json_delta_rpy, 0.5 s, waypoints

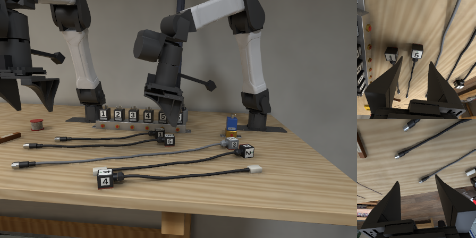R 398 -294 119, 4 1 -100, 0 100 1, 75. L 275 22 70, 8 -18 -98, 98 21 4, 56. Camera 937 87 239, -97 -8 -24, -9 100 3

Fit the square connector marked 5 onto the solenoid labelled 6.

{"left": {"position": {"x": 0.2, "y": -8.7, "z": 1.2}, "rotation": {"roll": -1.0, "pitch": -0.8, "yaw": -2.0}}}
